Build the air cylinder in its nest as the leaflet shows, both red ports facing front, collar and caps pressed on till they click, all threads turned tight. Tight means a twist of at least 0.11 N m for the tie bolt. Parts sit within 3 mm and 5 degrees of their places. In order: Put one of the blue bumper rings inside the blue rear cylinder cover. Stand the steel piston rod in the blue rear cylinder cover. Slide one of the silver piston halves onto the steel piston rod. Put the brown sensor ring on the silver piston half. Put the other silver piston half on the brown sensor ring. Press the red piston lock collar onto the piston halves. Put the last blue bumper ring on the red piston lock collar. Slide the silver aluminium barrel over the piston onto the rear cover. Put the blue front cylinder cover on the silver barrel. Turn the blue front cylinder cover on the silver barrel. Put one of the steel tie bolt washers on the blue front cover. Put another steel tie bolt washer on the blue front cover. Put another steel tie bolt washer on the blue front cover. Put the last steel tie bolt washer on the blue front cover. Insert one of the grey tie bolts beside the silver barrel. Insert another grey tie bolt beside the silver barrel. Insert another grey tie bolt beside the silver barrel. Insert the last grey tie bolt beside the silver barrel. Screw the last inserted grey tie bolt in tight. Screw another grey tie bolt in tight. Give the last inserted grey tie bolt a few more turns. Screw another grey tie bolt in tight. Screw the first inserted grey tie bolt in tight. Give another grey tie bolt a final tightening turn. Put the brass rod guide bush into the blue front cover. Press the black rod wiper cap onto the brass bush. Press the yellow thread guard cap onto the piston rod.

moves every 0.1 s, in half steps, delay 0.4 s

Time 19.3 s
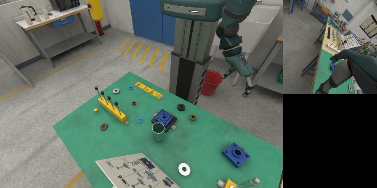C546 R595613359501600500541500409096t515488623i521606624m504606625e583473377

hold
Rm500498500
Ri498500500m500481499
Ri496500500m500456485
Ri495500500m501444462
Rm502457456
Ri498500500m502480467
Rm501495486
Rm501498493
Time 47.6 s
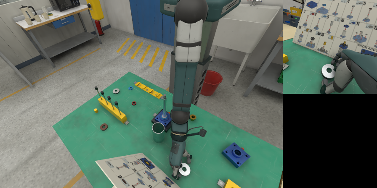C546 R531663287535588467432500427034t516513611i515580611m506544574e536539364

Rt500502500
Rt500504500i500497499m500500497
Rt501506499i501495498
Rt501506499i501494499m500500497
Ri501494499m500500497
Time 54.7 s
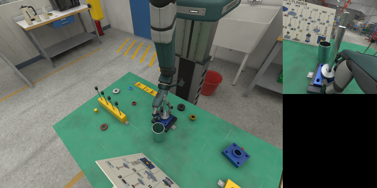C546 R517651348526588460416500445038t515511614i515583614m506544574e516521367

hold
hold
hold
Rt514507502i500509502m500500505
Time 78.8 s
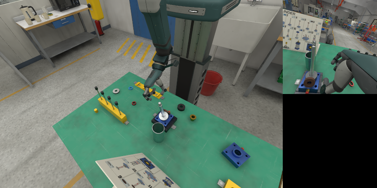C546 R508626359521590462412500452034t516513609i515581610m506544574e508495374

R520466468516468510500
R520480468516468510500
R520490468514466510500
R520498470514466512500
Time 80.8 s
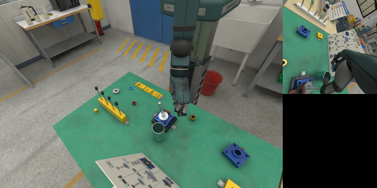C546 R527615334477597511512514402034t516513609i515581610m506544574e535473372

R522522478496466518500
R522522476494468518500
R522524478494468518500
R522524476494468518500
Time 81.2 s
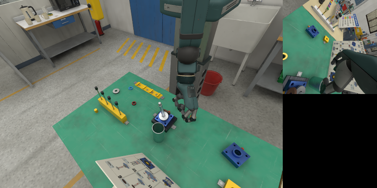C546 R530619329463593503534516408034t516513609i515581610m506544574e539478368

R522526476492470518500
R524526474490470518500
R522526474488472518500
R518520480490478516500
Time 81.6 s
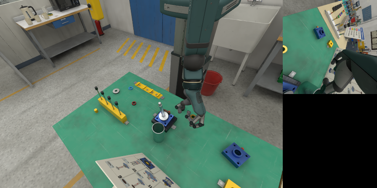C546 R534624323452587489554520418034t516513609i515581610m506544574e543484365

R514514486492484510500
R508508494496492506500
hold
hold
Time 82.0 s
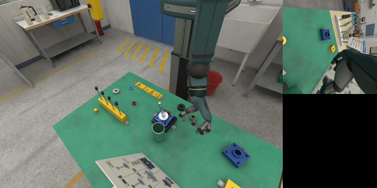C546 R539630317445578472568523430034t516513609i515581610m506544574e547492362

hold
B500500504
B500500511
B500500520
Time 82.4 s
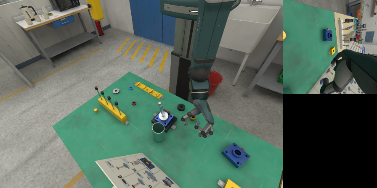C546 R540631315443574465572524434034t516513609i515581610m506544574e548496361

B500500527
R502500500500500500500 B500500535
B500500542
R502500500 B500500549
B500500555
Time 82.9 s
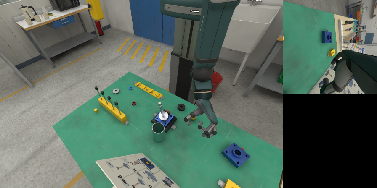C546 R545631314444574463574524437034t516513609i515581610m506544574e551496361

B500500561
B500500566
B500500571
B500500574
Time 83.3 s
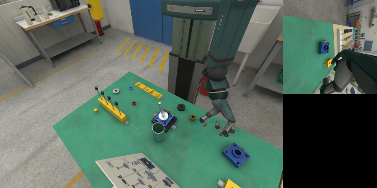C546 R562632313449574457581524446034t516513609i515581610m506544574e563496360

B500500578
B500500581
R502500500 B500500583
B500500584
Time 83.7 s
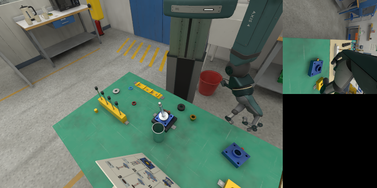C546 R586632315457574449589524460034t516513609i515581610m506544574e581496362

B500500584
R500498502 B500500584
B500500582
B500500581
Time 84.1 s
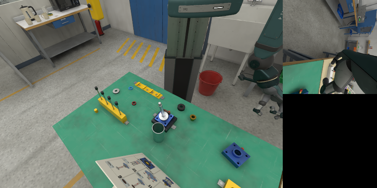C546 R622632327472574439596524485034t516513609i515581610m506544574e603496370

B500500578
B500500574
R498500500 B500500570
B500500566
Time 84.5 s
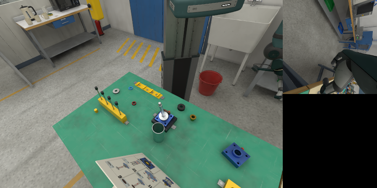C546 R653631346489574434597524510034t516513609i515581610m506544574e623496383

B500500560
R500500500 B500500553
B500500547
B500500540
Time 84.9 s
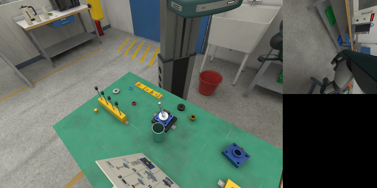C546 R675631369504574433592524531034t516513609i515581610m506544574e638496398

B500500533
B500500526
R500500498 B500500518
R498500496 B500500510
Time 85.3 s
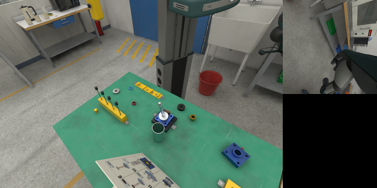C546 R687631389514574435586524546034t516513609i515581610m506544574e646496411

R498500498 B498500503
B490500500
B479500499
B467500499
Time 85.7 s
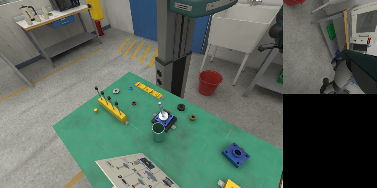C546 R692631399520574436582524553034t516513609i515581610m506544574e649496418

B457500499
B448500499
B442500499
B438500499
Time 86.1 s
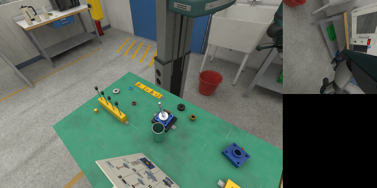C546 R691632403520575436581524553034t516513609i515581610m506544574e647496422

B435500499
B434500500
B436500500
B440500499
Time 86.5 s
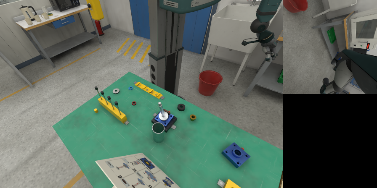C546 R679632421520574436581524553034t516513609i515581610m506544574e636496441

B447500499
B455500500
B465500500
B476500500
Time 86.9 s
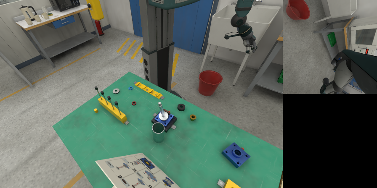C546 R665631446520574436581524553034t516513609i515581610m506544574e622496465

B487500500
B496500498
B501500492
B501500483
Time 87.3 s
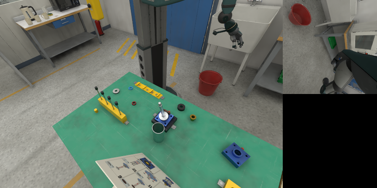C546 R654631463520574436582524553034t516513609i515581610m506544574e612496482

B500500475
R498498500 B500500467
B500500460
B500500453
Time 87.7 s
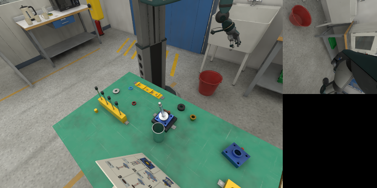C546 R653631465520574436582524552034t516513609i515581610m506544574e610496484

R500500498 B500500447
B500500440
B500500434
R498500498 B500500430
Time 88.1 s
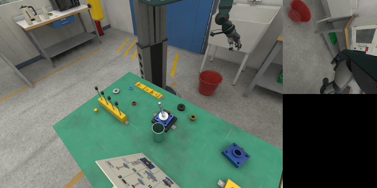C546 R646631452513574434587524544034t516513609i515581610m506544574e606496476

B500500425
B500500422
B500500419
B500500418
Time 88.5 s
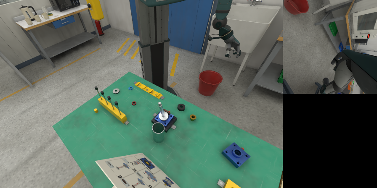C546 R632631431501574433593524528034t516513609i515581610m506544574e597496462

B500500416
B500500416
B500500417
B500500419
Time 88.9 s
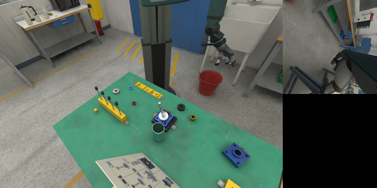C546 R608631408486574434597524506034t516513609i515581610m506544574e581496446

B500500420
B500500423
B500500427
B500500431
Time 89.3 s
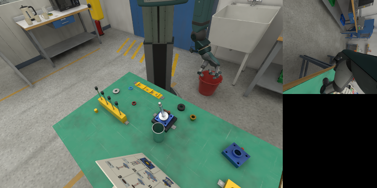C546 R582631392472574439596524484034t516513609i515581610m506544574e560496434

B500500437
B500500443
R500500500 B500500449
B500500456
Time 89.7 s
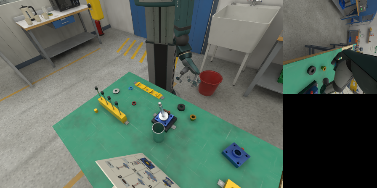C546 R546631381457574449588524460034t516513609i515581610m506544574e539496428

B500500463
B500500471
R502500500 B500500478
B500500487
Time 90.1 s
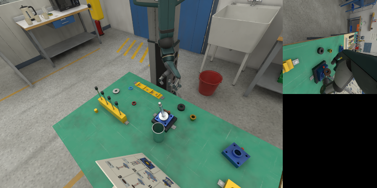C546 R521631379448574457580524445034t516513609i515581610m506544574e522496426

B500500494
hold
hold
hold
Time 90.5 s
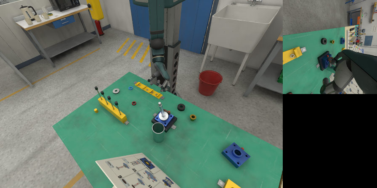C546 R509631380445574462575524438034t516513609i515581610m506544574e514496427

R512506480500498500500
R526512456500494500500
R539520436500492500500
R547522425500490500500
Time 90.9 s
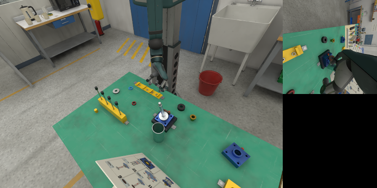C546 R507632380444574463574524437034t516513609i515581610m506544574e513496427

R553522421500490500500
R551522425500492500500
R543518440500494498500
R530512460498496500500
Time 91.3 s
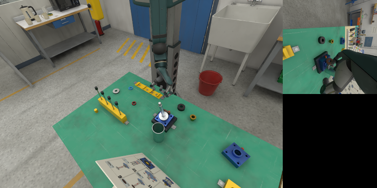C546 R513635370446574460577524441034t516513609i515581610m506544574e516500426

R516504480
hold
R502498500500500500500
hold
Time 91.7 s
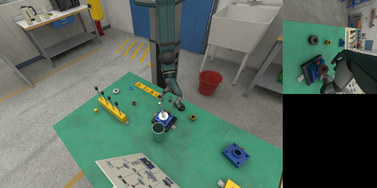C546 R522639355448574458580524445034t516513609i515581610m506544574e521509425

hold
R496514496500502500500
R490528492
R488534492500502500500
R488532490500502500500
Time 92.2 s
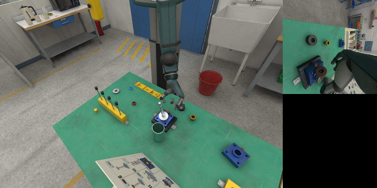C546 R523639354449574457580524445034t516513609i515581610m506544574e522511425

R488526492500502500500
R490520494500502500500
R494510496
hold
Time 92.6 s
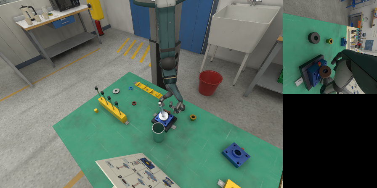C546 R521645352448574458580524444034t516513609i515581610m506544574e521516425

hold
hold
R498500500t501505497i501495497
hold
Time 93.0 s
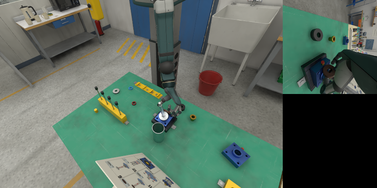C546 R520649350448574458579524443034t516513609i515581610m506544574e520521425

R498502500t501505498i501495498
R498502498t501505499i501495500
Ri500495500
Rt499499500i500495500
Rt499500500i500499499m500500499
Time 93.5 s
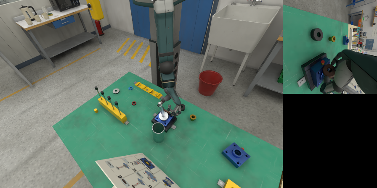C546 R519649350447574458579524443028t516518607i516576607m506544574e520522425

Rt500503499i501497498m500500497
hold
Rt501505499i501496499m500500497
Rm500500497
